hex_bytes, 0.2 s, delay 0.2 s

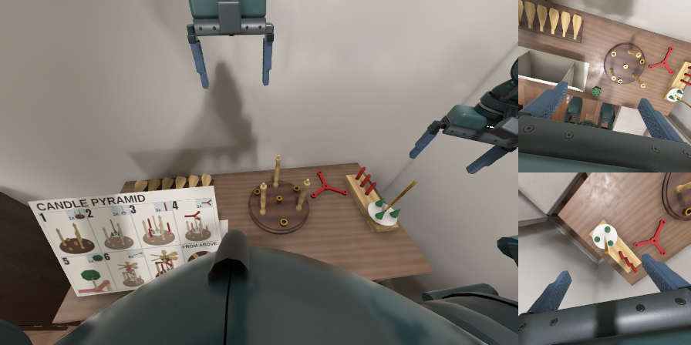R 448 292 304, -2 100 0, -91 -2 41, 110. L -47 131 370, 0 100 0, 99 0 12, 110. Base. Head -7 48. Camera 604, 0 74 67, 100 0 0

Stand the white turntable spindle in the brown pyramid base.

7EB8188118157FA7FD000800800800800800800000800800800800800
